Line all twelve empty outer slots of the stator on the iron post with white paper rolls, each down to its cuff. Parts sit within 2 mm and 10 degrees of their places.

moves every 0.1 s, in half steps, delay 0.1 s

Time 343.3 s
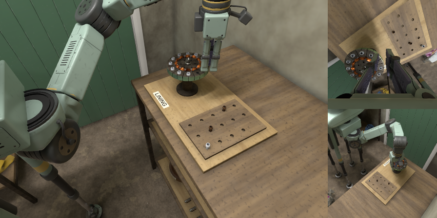C547 R526582365500600500488500401018e448556396

R494522397500516500500
R495530398500516500500
R494536402499518501500
R494544402499518501500
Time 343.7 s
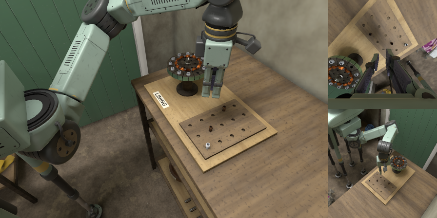C547 R525588343500600501475501403018e455555393

R495552407497518500500
R495556421499516499500
R496558436499516499500
R497552458499518501500
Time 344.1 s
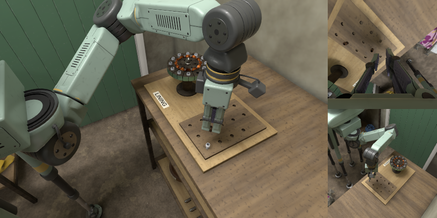C547 R524600325501600501463501407018e464558390

R499544479499516501500
R500534492
R501522499499504499500
R500510500
